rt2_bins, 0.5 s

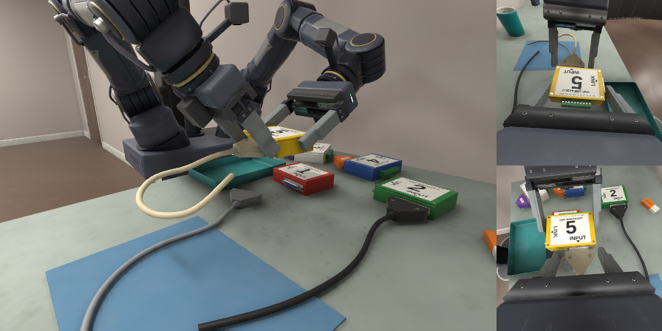R 631 -191 912, 3 64 -77, 100 -4 0, 72. L 617 -121 910, -4 -85 -53, -100 4 0, 102. Camera 964 -428 1007, -79 54 -31, 57 82 -2

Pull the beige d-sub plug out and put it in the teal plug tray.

0 128 128 128 127 128 128 153 128 128 128 128 128 128 43
